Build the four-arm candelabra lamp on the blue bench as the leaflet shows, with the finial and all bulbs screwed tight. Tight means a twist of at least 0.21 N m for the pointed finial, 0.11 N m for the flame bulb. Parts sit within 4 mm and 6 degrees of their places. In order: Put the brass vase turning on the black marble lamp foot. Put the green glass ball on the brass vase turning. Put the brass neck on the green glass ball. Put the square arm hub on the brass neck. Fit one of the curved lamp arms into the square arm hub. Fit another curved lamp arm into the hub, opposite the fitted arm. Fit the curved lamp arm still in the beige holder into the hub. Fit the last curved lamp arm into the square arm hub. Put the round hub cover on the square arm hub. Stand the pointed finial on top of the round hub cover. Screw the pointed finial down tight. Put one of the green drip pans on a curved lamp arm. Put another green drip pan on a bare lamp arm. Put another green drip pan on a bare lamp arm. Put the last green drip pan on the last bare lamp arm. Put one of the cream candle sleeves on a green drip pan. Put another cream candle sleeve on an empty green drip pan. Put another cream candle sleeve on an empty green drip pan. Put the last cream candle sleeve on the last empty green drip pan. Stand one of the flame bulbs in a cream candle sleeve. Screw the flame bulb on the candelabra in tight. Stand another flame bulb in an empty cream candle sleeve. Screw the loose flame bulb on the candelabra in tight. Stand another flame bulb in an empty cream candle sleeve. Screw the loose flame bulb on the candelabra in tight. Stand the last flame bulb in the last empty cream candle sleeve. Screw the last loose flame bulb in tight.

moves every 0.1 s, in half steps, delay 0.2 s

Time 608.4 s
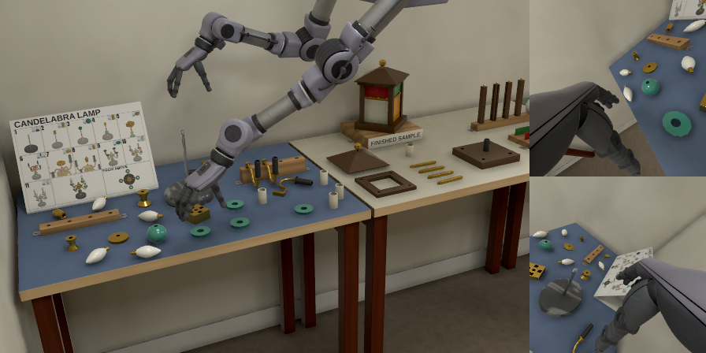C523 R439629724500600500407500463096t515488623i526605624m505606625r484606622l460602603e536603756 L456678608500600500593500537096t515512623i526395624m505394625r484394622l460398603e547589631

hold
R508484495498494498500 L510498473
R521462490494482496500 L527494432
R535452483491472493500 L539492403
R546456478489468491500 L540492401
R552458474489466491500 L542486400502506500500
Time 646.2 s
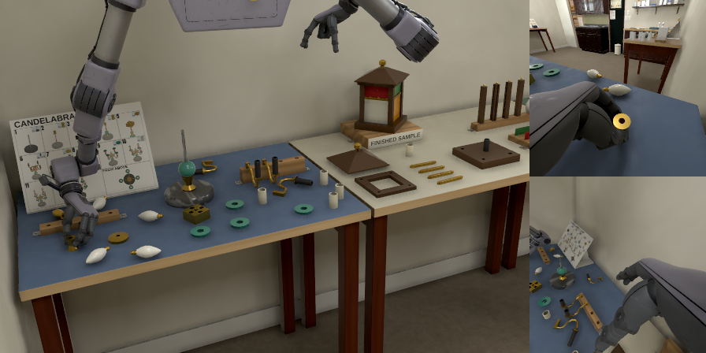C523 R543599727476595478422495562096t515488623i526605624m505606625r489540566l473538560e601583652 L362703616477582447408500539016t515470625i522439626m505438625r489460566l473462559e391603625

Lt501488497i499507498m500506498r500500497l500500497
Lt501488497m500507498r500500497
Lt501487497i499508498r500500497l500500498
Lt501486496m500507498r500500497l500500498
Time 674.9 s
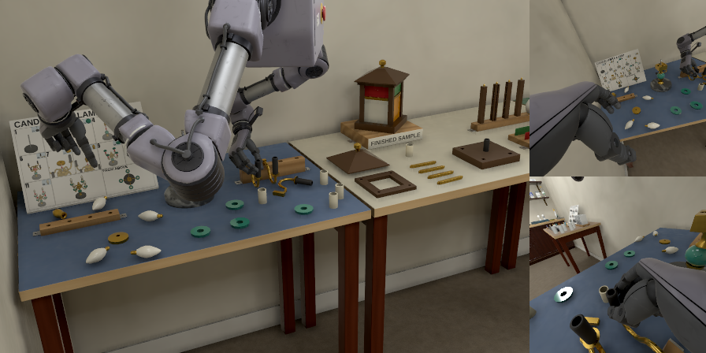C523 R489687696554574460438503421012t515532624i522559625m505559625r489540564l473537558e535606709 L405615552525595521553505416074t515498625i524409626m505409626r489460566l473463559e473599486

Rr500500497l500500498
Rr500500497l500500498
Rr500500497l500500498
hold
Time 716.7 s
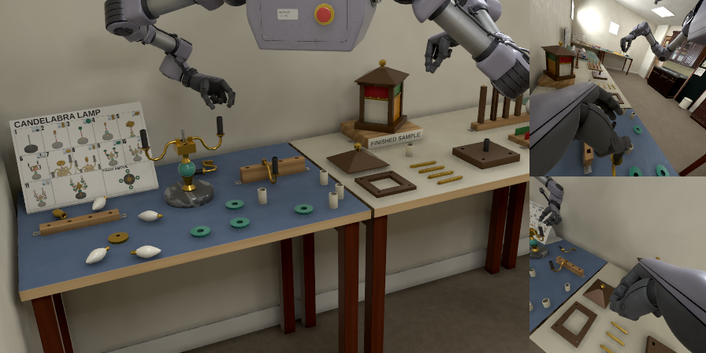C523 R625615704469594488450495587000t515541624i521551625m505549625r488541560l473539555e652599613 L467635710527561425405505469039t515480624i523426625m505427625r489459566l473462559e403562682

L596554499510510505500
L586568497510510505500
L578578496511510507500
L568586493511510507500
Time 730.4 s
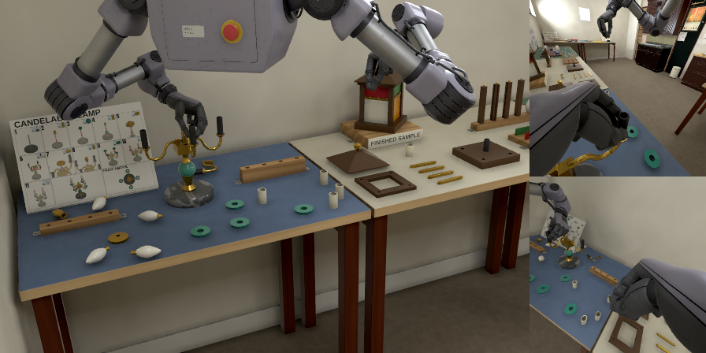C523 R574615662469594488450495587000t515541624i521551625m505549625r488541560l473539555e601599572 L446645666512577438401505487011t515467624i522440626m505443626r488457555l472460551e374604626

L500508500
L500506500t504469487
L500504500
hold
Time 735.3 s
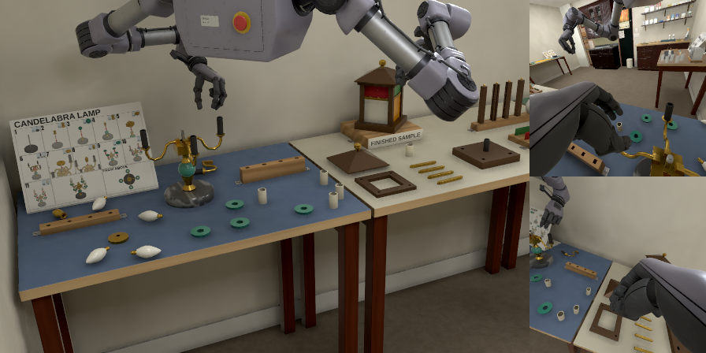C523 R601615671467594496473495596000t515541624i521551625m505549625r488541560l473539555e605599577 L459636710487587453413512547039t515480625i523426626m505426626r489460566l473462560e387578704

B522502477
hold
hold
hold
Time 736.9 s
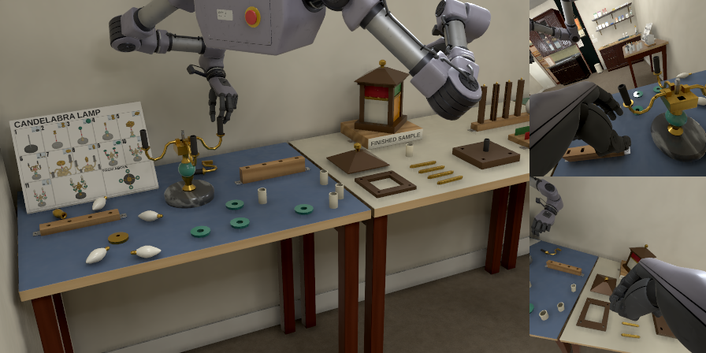C523 R611615673467594499482495598000t515541624i521551625m505549625r488541560l473539555e607599578 L455658724485596475445513582039t515480625i523426626m505426626r489460566l473462560e396585710

L447582520515534487500
L448580524517534487500
L448578528517534487500
L447568538515534487500
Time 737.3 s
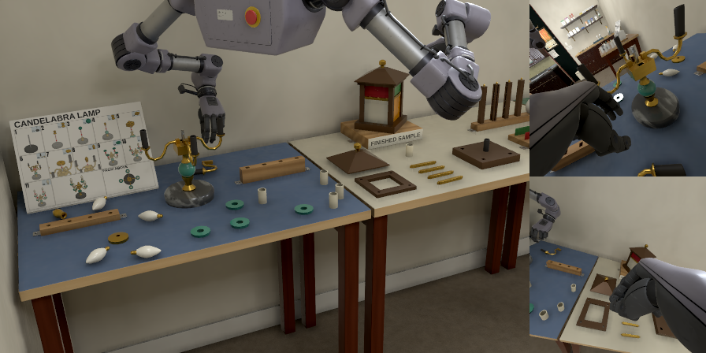C523 R611615673467594499482495598000t515541624i521551625m505549625r488541560l473539555e606599578 L444675728491599487467509594039t515480625i523426626m505426626r489460566l473462560e400596701

L451554542515530489500
L470530532512520493500
L489510513
hold
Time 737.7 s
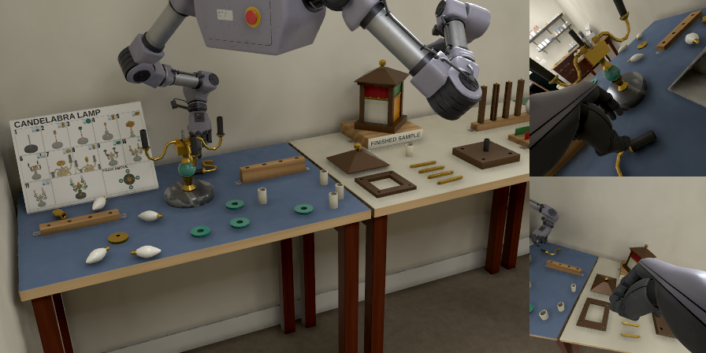C523 R611615673467594499482495598000t515541624i521551625m505549625r488541560l473539555e607599578 L434688736499600499489501599039t515480625i523426626m505426626r489460566l473462560e404601699

hold
L502534502
L502564502502498500500
L506568496
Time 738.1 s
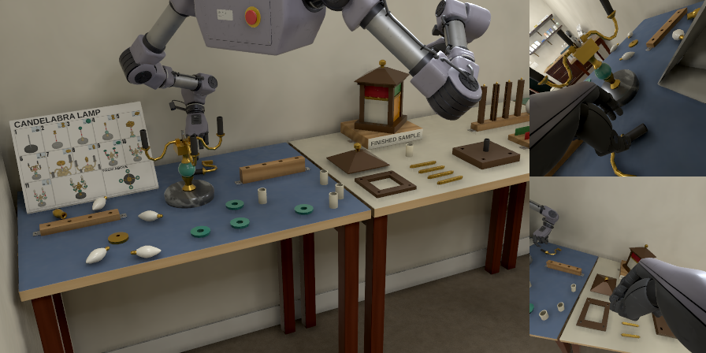C523 R611615673467594499482495598000t515541624i521551625m505549625r488541560l473539555e606599578 L433689737499600500491500600039t515480625i523426626m505426626r489460566l473462560e406603699

L500550498
L498534500
L500520502
L500510502
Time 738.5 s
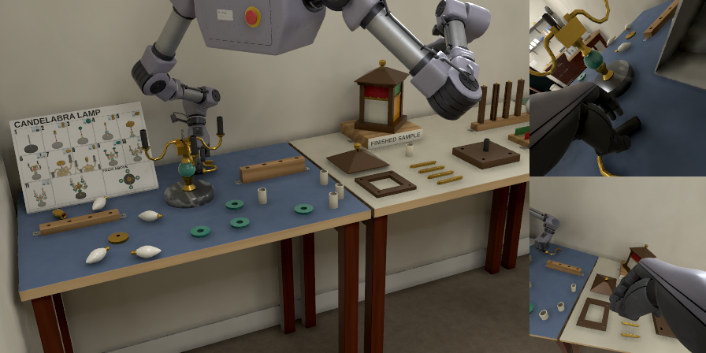C523 R611615673467594499482495598000t515541624i521551625m505549625r488541560l473539555e606599578 L434702736499600500490500599039t515480625i523426626m505426626r489460566l473462560e416611697

hold
hold
hold
hold
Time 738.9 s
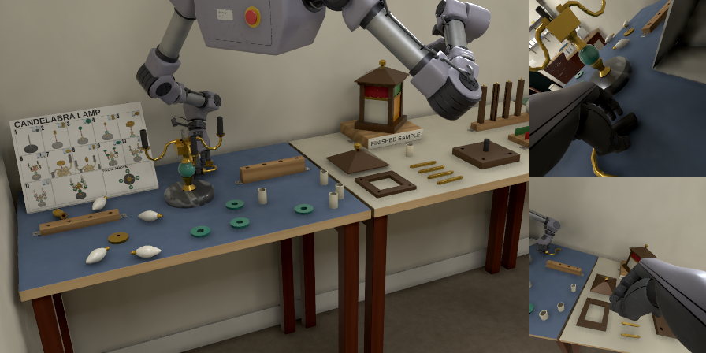C523 R611615673467594499482495598000t515541624i521551625m505549625r488541560l473539555e606599578 L434704737499600501490499600039t515480625i523426626m505426626r489460566l473462560e417612697

hold
hold
L498500500
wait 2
Rt501504499
Lt500498500i500504500m500502500
Lt500494500i499508500m500506500
Rt500503499
Lt500495500i499508500m500506500
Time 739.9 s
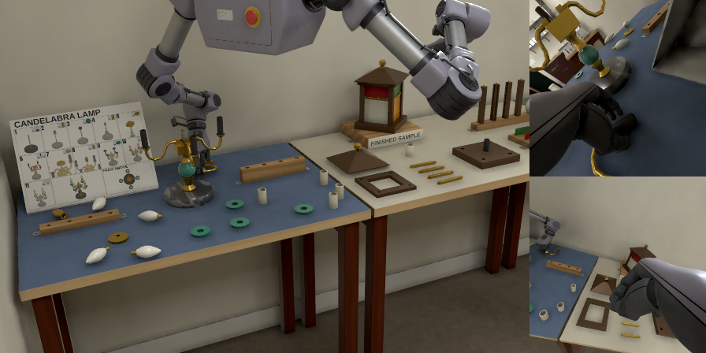C523 R611615673467594499482495598000t515541624i521552625m505549625r488541560l473539555e607599578 L433704737499600501490499600037t515479625i523428626m505427626r489460566l473462560e417612697

Lt500495500i499508500m500506500
Lt500495500i499508499m500506500
Lt500495500i499509499m500506500
Lt500498500i500504500m500506500
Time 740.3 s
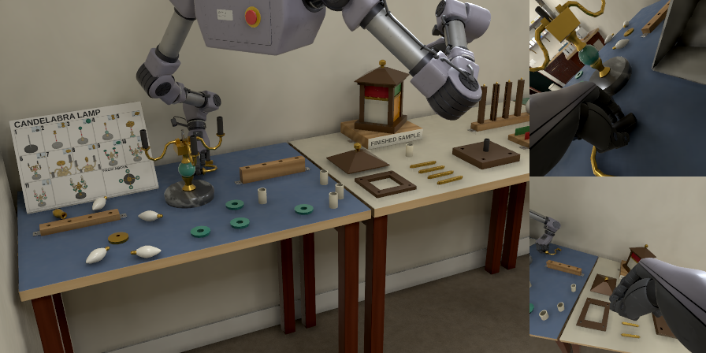C523 R611615673467594499482495598000t515541624i521551625m505549625r488541560l473539555e607599578 L434704737499600501490499600021t515472625i522438626m505435626r489460566l473462560e417612697

Lt500500499i500502499m500506499
Lt500497499i500503499m500501499
Lt501483496i499510497m500505497r500500499l500500499
Lt503471490i499515495m500510495r500500497l500500497
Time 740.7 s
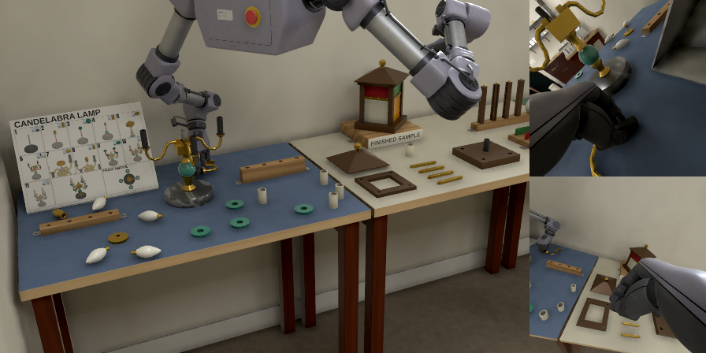C523 R611615673467594499482495598000t515541624i521551625m505549625r488541560l473539555e606599578 L434704736499600501490499600016t515472625i521441626m505441626r489460566l473462560e417612697

Lt504463484i498520492m500516492
Li498520491r500500497
Lt505466485i498521491r500500497l500500498
Ll500500498
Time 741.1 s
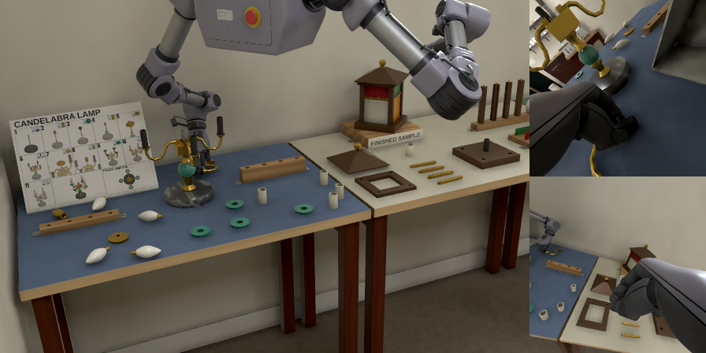C523 R611615673467594499482495598000t515541624i521551625m505549625r488541560l473539555e607599578 L434704737499600501490499600013t514469624i521442626m505441625r489460563l473462557e417612697

Lr500500497l500500498
L502496498l500500498
L507480489502494500500r500499497l500499498
L517464481504484498500
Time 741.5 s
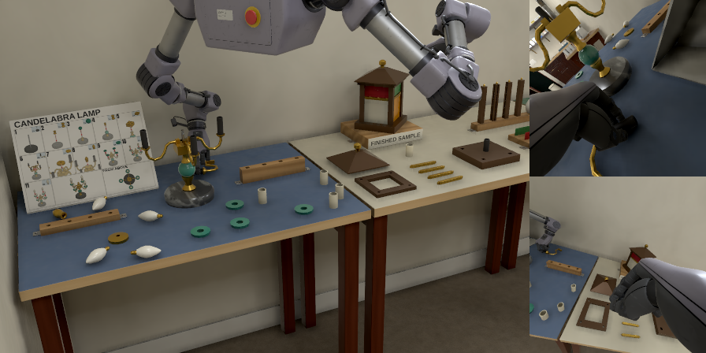C523 R611615673467594499482495598000t515541624i521551625m505549625r488541560l473539555e606599578 L434703737499600501490499599013t514469624i521442626m505441625r489460560l473462555e417612697

L532472471504474498500
L546488466506466498500r500499498l500499498
L558496469504462496500
L556494478504460496500
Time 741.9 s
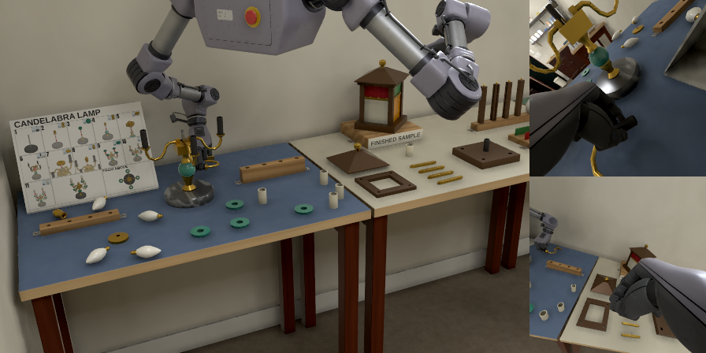C523 R611615673467594499482495598000t515541624i521551625m505549625r488541560l473539555e606599578 L438698732499600503477497597013t514469624i521442626m505441625r488459557l473461553e409607693

L559488487502460494500
L562486491500460494500
L562484497498462494500
L562482499495462492500
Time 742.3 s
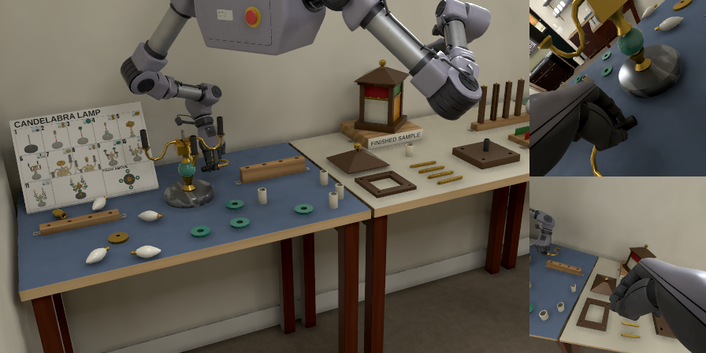C523 R611615673467594499482495598000t515541624i521551625m505549625r488541560l473539555e607599578 L451697728501600505450496587013t514469624i521442626m505441625r488458556l472461551e407606689

L562478503495462492500
L559476506493462492500
L559474508491464493500
L559472508491464491500t506466485r500499500l500499500
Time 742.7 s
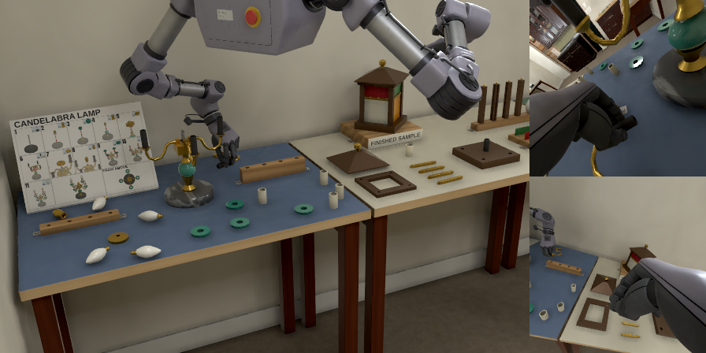C523 R611615673467594499482495598000t515541624i521551625m505549625r488541560l473539555e606599578 L464693728504600503428501569013t514469624i521442626m505441625r488458556l472461551e407607688

L561470509489464491500
L557470510487464491500
L559468513487466489500
L555466514485466489500
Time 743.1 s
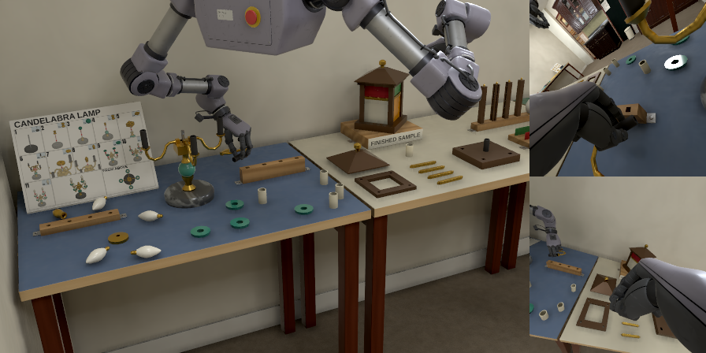C523 R611615673467594499482495598000t515541624i521551625m505549625r488541560l473539555e606599578 L477687730509600497413510548013t515469625i521442626m505441625r488457556l472460551e408607688

L553464514483466489500
L553464516483468487500
L554462518481468487500
L552460518479468488500
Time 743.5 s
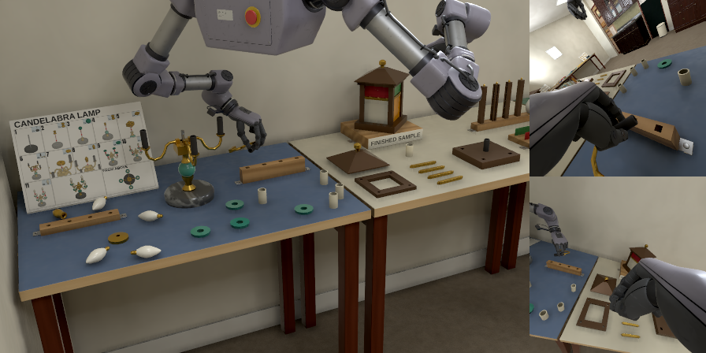C523 R611615673467594499482495598000t515541624i521551625m505549625r488541560l473539555e606599578 L489679732518598489405521523013t515469625i521442626m505441625r488457556l472460551e409608689

L548460518479470488500
L548460518479472488500
L548456520477472486500
L544456521477472486500
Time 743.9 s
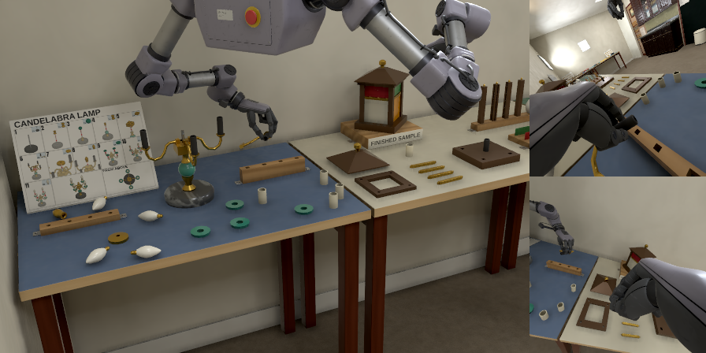C523 R611615673467594499482495598000t515541624i521551625m505549625r488541560l473539555e606599578 L501670737532592479405532494013t515469625i521442626m505441625r488457556l472460551e411609691

L540456523477474486500
L540456525475474486500
L538454525473476486500
L536454525473476484500
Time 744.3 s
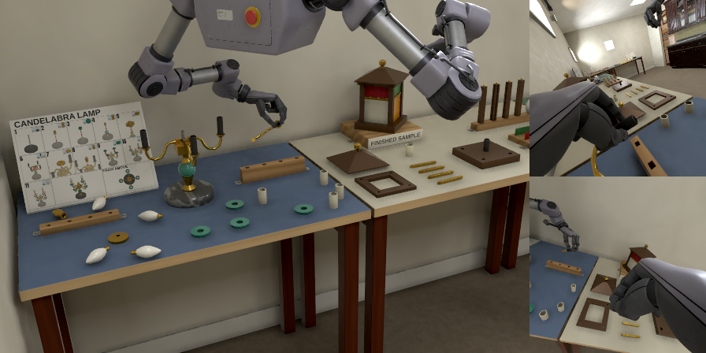C523 R611615673467594499482495598000t515541624i521551625m505549625r488541560l473539555e606599578 L510661740544585471411537473013t515469625i521442626m505441625r488457556l472460551e413610693

L534454527475476484500
L532454528473478484500
L528454528471480484500
L526452530471480484500t506465484m500514493
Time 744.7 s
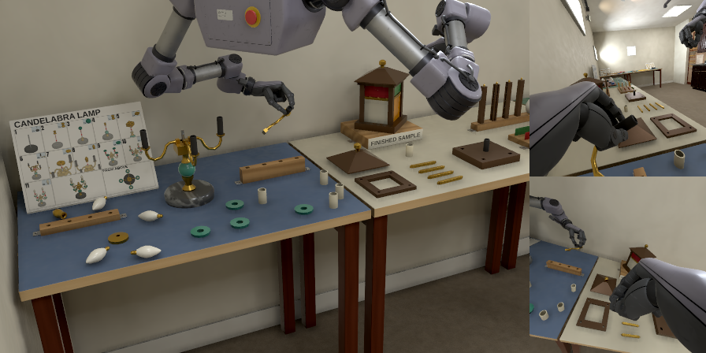C523 R611615673467594499482495598000t515541624i521551625m505549625r488541560l473539555e606599578 L518651746559573465422539451013t515469625i521442626m505441625r488457556l472460551e415611695

L523454532471480484500
L523452534471482482500
L519454535471484482500
L515456537471484482500
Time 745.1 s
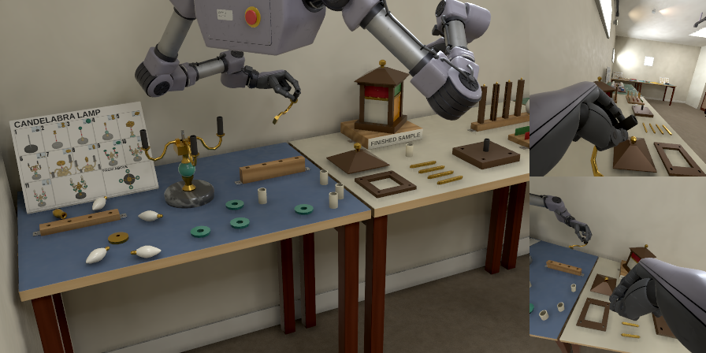C523 R611615673467594499482495598000t515541624i521551625m505549625r488541560l473539555e606599578 L523641752572557460435535433012t515469624i521442626m505441625r488457556l472460551e416611699

L511456539469484482500
L507458540469484484500
L503460544469486482500
L498462546469486482500
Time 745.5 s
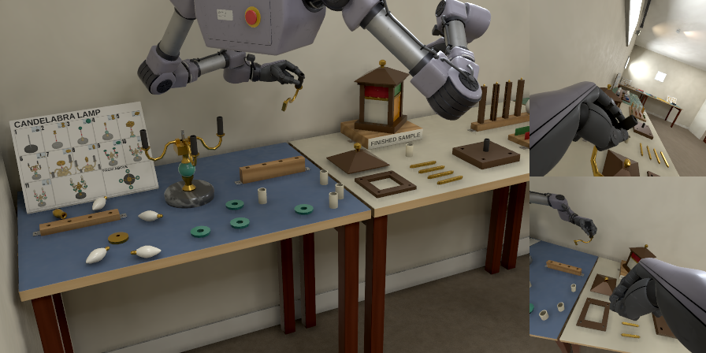C523 R611615673467594499482495598000t515541624i521551625m505549625r488541560l473539555e606599578 L527630760583537458447526419012t515469624i521442626m505441625r488457556l472460551e417610704

L490464549469486482500
L484470551468488480500
L474476552468490480500
L470480548471490482500
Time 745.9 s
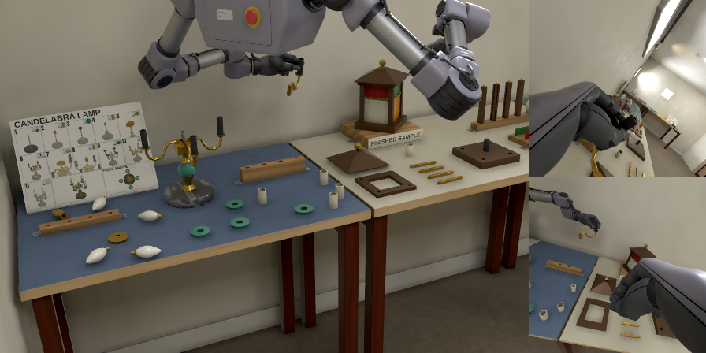C523 R611615673467594499482495598000t515541624i521551625m505549625r488541560l473539555e606599578 L526622770590517460458512410012t515469624i521442626m505441625r488457556l472460551e416606710

L476488532481494489500
L491496513492498497500
hold
hold
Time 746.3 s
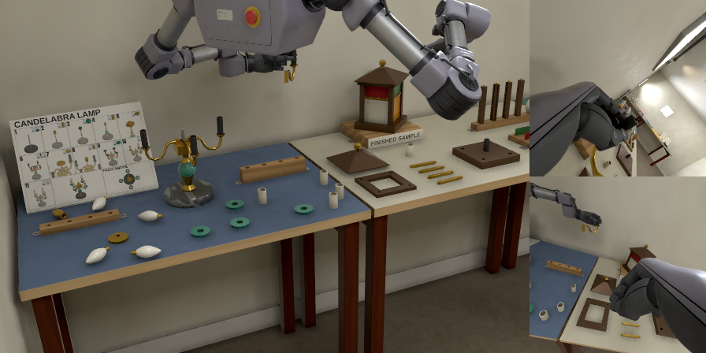C523 R611615673467594499482495598000t515541624i521551625m505549625r488541560l473539555e606599578 L521618778593501464464500407012t515469624i521442626m505441625r488457556l472460551e413602715

B499500501
Lt505466485i498522490m500514494 B497499507
B493498517
B488497530
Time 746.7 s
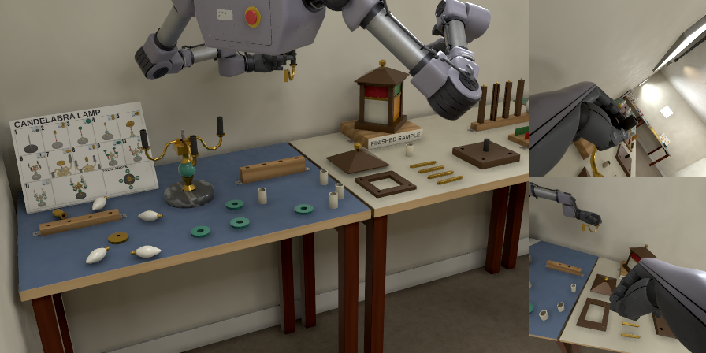C523 R611615673467594499481495598000t515541624i521551625m505549625r488541560l473539555e607599578 L520618778593501464464500407012t515469624i521442626m505441625r488457556l472460551e413602714

B483496542
B479495553
B476493562
B473492570
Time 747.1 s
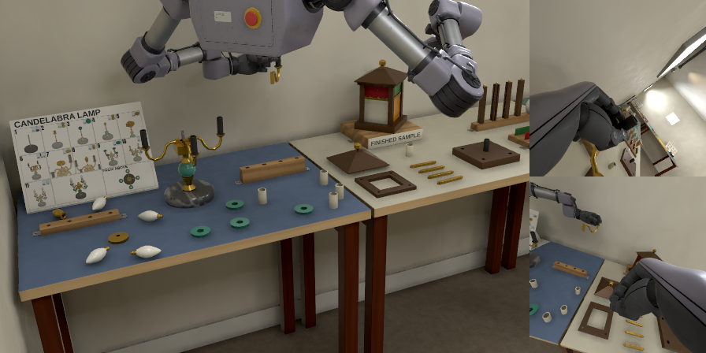C523 R603615679467594495470495595000t515541624i521551625m505549625r488541560l473539555e610599585 L501618773597501475475500403013t515469625i521442626m505441625r488457556l472460551e402602697

B471492575
B469491580
B468491581
B469491579
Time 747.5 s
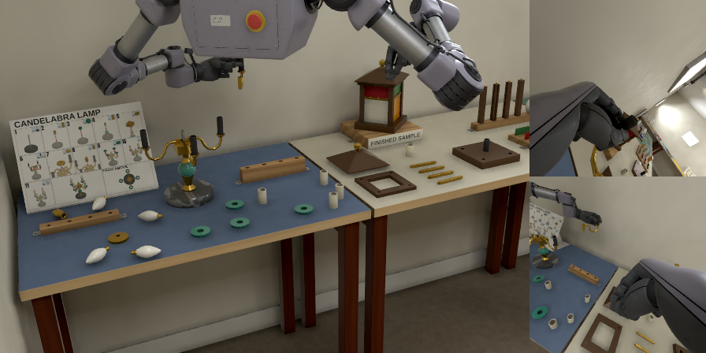C523 R587615689469594488450495587000t515541624i521551625m505549625r488541560l473539555e614599598 L466618759600501497497500400013t515469625i521442626m505441625r488457556l472460551e386602663

L502500500 B470491576
B473492569
B476493561
B480495553
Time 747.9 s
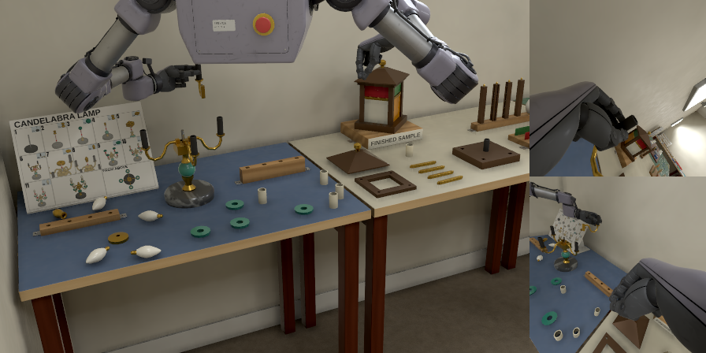C523 R568615694473594481432495574000t515541624i521551625m505549625r488541560l473539555e614599612 L436618736598501519519500402012t515469625i521442626m505441625r488457556l472460551e378602624

B484496542
B488497531
B493498518
hold
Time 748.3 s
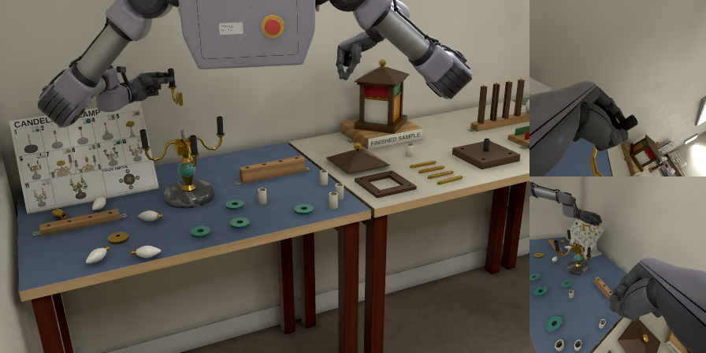C523 R557615696475594478423495564000t515541624i521551625m505549625r488541560l473539555e614599620 L420618719595501532532500405012t515469625i521442626m505441625r488457556l472460551e378602602

hold
hold
hold
hold
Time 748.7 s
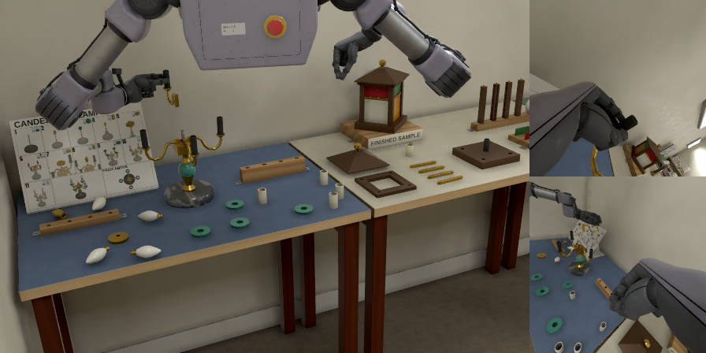C523 R556615696476594478423495563000t515541624i521551625m505549625r488541560l473539555e614599621 L419618718595501533533500405012t515469625i521442626m505441625r488457556l472460551e378602600

L504544502
L506588504
L510608501
L504600502
L500562502500502500500
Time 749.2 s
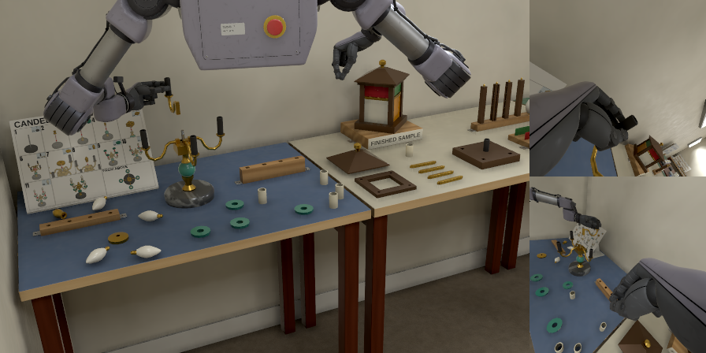C523 R556615696476594478423495563000t515541624i521551625m505549625r488541560l473539555e614599621 L420633719595500533533500405012t515469625i521442626m505441626r488457556l472460551e387610603

L500524500
hold
hold
L500516502496498500500
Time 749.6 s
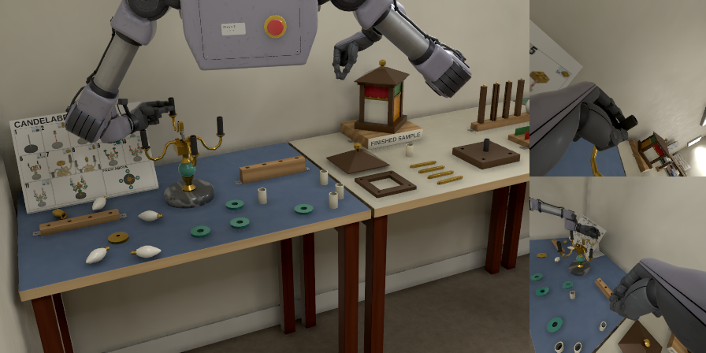C523 R556615696476594478423495563000t515541624i521551625m505549625r488541560l473539555e614599621 L420641719595500532532500405012t515469624i521442626m505441626r488457556l472460551e391613605

L498530506
L498524504
L498508502498500502500
hold
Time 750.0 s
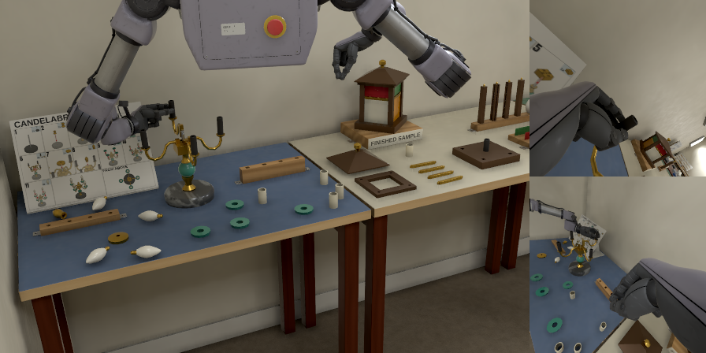C523 R556615696476594478423495563000t515541624i521551625m505549625r488541560l473539555e614599621 L420645719595501533533498405012t515469624i521442626m505441626r488457556l472460551e393614607

L500500500
hold
L500498500502500500500
hold
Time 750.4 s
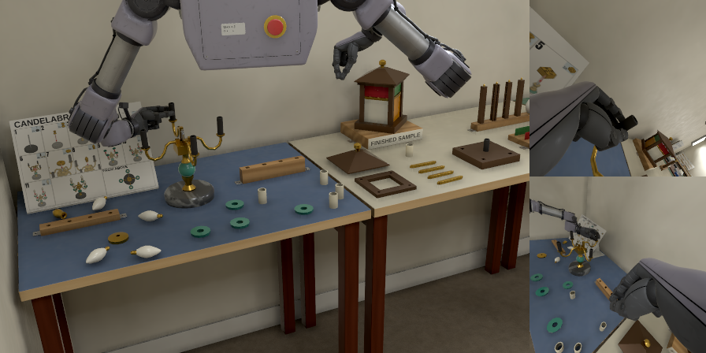C523 R556615696476594478423495563000t515541624i521551625m505549625r488541560l473539555e614599621 L420645719595502533533498405012t515469624i521442626m505441626r488457556l472460551e393614607

L500502502
L500504502
L500506500
L500508500
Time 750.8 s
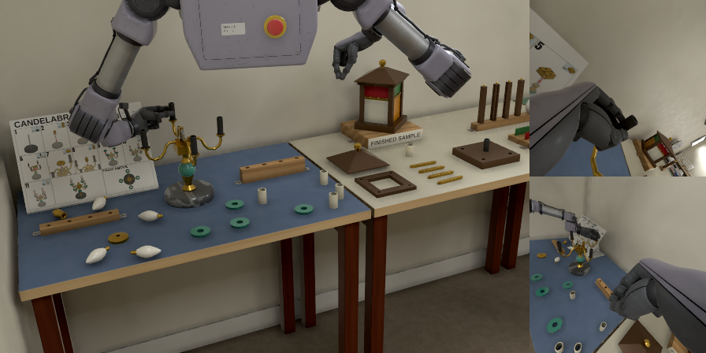C523 R556615696476594478423495563000t515541624i521551625m505549625r488541560l473539555e614599621 L420645720595501532533499405012t515469624i521442626m505441626r488457556l472460551e393614607

L500508500
L500508500
L500508500
L500506500
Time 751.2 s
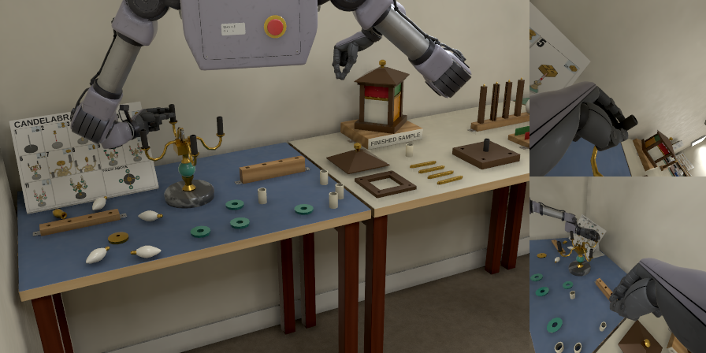C523 R556615696476594478423495563000t515541624i521551625m505549625r488541560l473539555e614599621 L420647720595501532532499405012t515469625i521442626m505441626r488457556l472460551e394614608

hold
hold
L500500502
hold
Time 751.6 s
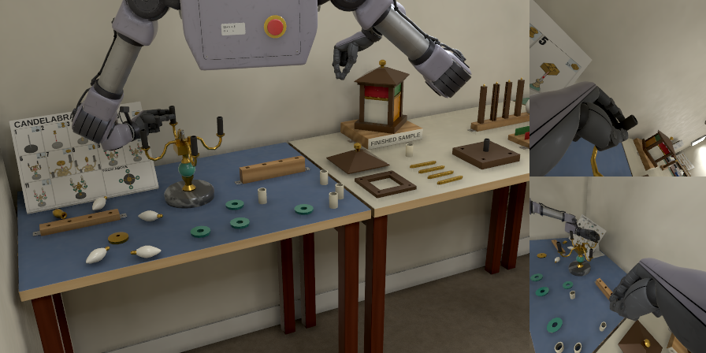C523 R556615696476594478423495563000t515541624i521551625m505549625r488541560l473539555e614599621 L420648719595501532532499405012t515469625i521442626m505441626r488457556l472460551e394614608

L500502500
L498506500502500500500
L500512500504498502500
L500516500
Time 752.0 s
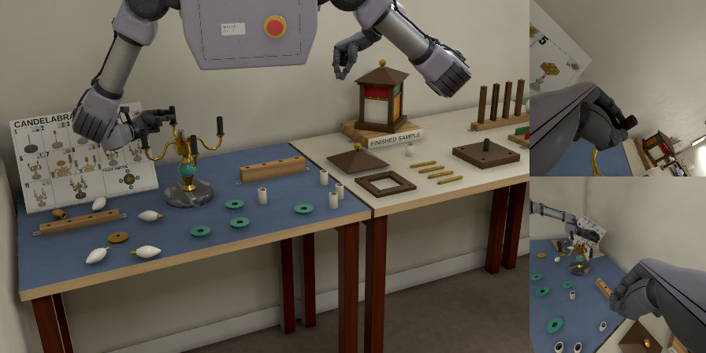C523 R556615696476594478423495563000t515541624i521551625m505549625r488541560l473539555e614599621 L420648720595501533533499405012t515469625i521442626m505441625r488457556l472460551e395615609

L500516498
L500516500
L500514500
hold
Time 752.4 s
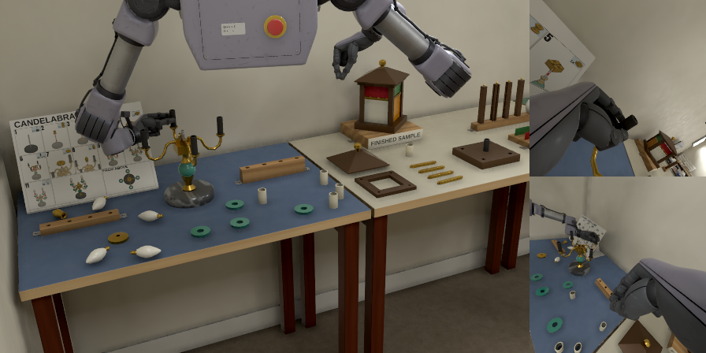C523 R556615696476594478423495563000t515541624i521551625m505549625r488541560l473539555e614599621 L420652720594501533533501406012t515469625i521442626m505441625r488457556l472460551e396615610

hold
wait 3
L500502502
hold
hold
